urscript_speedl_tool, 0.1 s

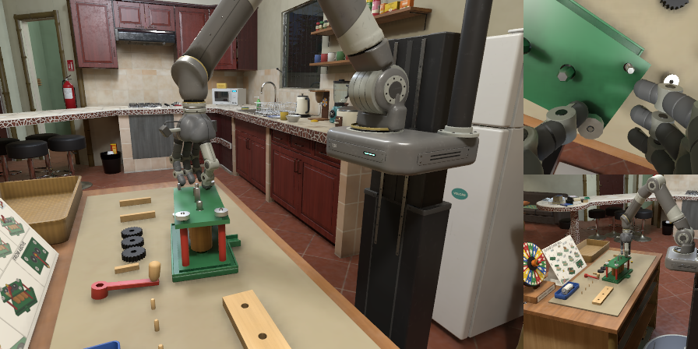R -172 248 865, 0 100 0, -70 0 71, 46, tips 0 -37 176, 30 33 178, 0 32 179, -30 32 178. Base. Camera 412, 0 26 96, 100 0 0

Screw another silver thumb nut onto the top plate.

speedl(in_tool([-0.023, 0.091, -0.002, 0.00, 0.00, 0.00]), a=5)
rq_move(181)
set_thumb([0.000, 0.000, 0.000])
set_index([0.000, 0.000, 0.000])
set_middle([0.000, 0.000, 0.000])
set_ring([0.000, 0.000, 0.000])
set_base([0.000, 0.000, 0.00])
